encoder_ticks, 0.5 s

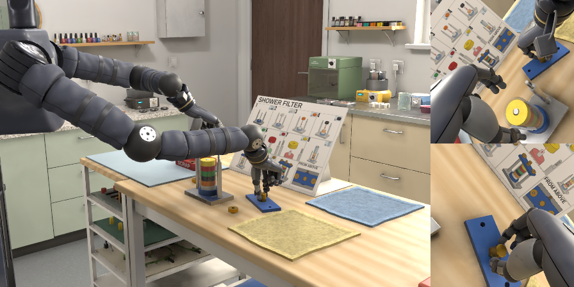R joints 54 11 -43 46 57 -55 -32, 698 -99 881, 0 0 -100, 70 71 0, 13, tips 15 27 124, 15 66 125, 6 43 74, -10 40 66, -21 39 60. L joints 74 20 -85 102 38 -87 83, 552 1 1014, 2 0 -100, -100 -3 -2, 67, tips 15 -5 124, 24 -87 125, 6 -87 126, -10 -42 59, -22 -41 53. Torso joints 784. Base. Camera 290 -1450 1370, 19 96 -23, 98 -20 -2
2657,2178,1564,2573,2701,1417,1689,13,15,27,124,15,66,125,6,43,74,-10,40,66,-21,39,60,2893,2271,1078,3203,2477,1058,2989,67,15,-5,124,24,-87,125,6,-87,126,-10,-42,59,-22,-41,53,784,0,0,2048

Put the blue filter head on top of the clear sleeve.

2657,2179,1564,2575,2700,1416,1690,6,16,32,124,16,60,125,7,43,75,-10,41,66,-21,39,59,2908,2467,1118,3325,2560,1156,2814,42,15,-19,124,24,-74,125,6,-74,126,-10,-40,66,-21,-39,59,784,0,0,2048
